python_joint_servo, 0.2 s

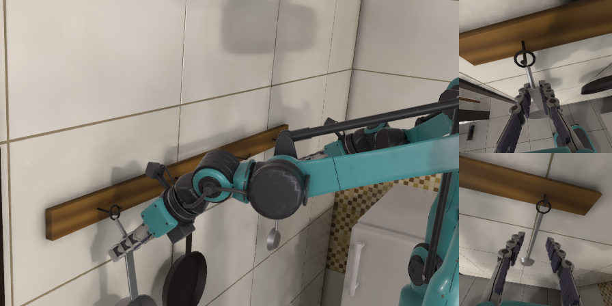R joints 60 -1 119 53 56 -68, 443 -542 1502, 86 -14 -50, -16 -99 0, 48. L joints 5 -6 109 14 46 -20, 582 180 1499, 70 -12 -70, -17 -99 0, 18. Torso joints 489. Camera 103 1008 1949, 32 -91 -26, -93 -35 8
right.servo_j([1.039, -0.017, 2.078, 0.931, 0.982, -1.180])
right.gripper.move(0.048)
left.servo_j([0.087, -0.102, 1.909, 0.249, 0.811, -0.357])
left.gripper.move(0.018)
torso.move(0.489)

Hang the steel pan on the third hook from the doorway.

right.servo_j([1.040, -0.018, 2.078, 0.931, 0.983, -1.181])
left.servo_j([0.091, -0.151, 1.838, 0.233, 0.844, -0.351])
left.gripper.move(0.000)
